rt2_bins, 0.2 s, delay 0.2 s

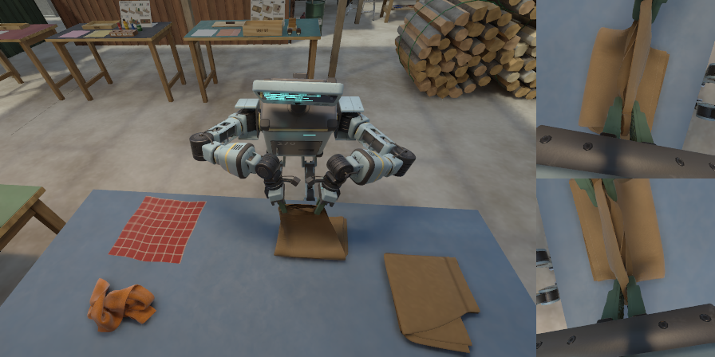R 548 -54 958, 17 29 -94, 99 -1 17, 7. L 547 76 954, 18 -28 -94, -98 2 -19, 12. Base. Camera 1133 -52 1736, -69 -7 -72, -6 100 -4

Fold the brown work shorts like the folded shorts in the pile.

0 128 128 128 128 128 128 240 128 128 128 128 128 128 240 129 128 128
